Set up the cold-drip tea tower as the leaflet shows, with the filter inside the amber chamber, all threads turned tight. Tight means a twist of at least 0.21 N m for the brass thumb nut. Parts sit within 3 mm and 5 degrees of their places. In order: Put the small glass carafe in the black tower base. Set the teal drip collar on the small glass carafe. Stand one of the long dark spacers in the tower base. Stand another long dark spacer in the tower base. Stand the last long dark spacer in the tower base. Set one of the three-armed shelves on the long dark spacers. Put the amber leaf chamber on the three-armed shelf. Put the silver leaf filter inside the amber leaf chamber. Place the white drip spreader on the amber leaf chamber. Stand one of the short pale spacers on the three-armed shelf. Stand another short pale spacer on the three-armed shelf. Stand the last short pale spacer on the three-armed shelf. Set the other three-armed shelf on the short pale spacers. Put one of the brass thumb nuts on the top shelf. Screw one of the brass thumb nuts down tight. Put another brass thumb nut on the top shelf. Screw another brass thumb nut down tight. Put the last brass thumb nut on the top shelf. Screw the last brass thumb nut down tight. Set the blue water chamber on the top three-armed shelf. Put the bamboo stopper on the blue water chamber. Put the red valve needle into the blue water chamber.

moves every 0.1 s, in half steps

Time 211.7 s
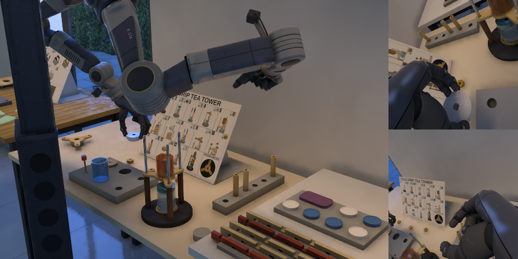C520 R529575536437564544558500582013t515527624i516567625m506543574r490540566l479539559e474565486 L447643634500600500403500525045t515486624i524426626m506426625r490457556l478458551e358556667

L552414466500486500500e496526458
L553414464500486500500e507536459
L553414464500486500500e517544456
L553414464500484500500e530554455
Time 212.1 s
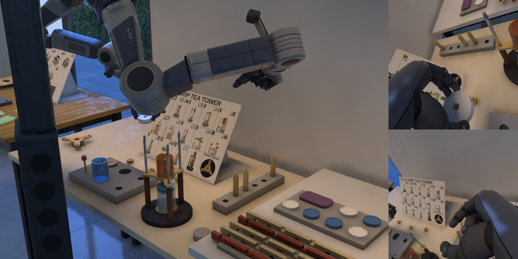C520 R529575536437564544558500582013t515527624i516567625m506543574r490540566l479539559e474565486 L459624626500600500401500515045t515486624i525426626m506426625r490457556l478458551e359563657

L551416460500486500500
L547426448500486500500
L542440431500486500500
L533460416500486500500
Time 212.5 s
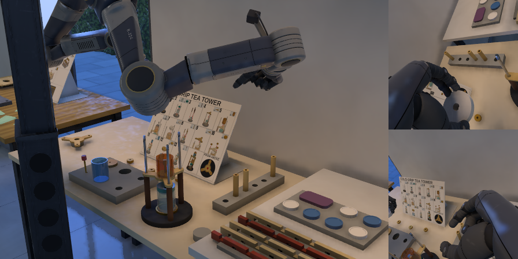C520 R529575536437564544558500582013t515527624i516567625m506543574r490540566l479539559e474565486 L469610613500600500400500504045t515486624i525426626m506426625r490457556l478458551e372578648

L525478403500486500500
L517490397500486500500
L513500396500488500500
L512516400500488500500
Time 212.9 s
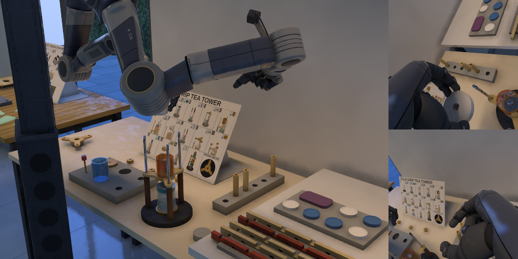C520 R529575536437564544558500582013t515527624i516567625m506543574r490540566l479539559e474565486 L474609590500600501400500493045t515486624i525426626m506426625r490457556l478458551e397588644

L511536409498490499500
L508566434497492500500
L502588462499492502500
L498590486
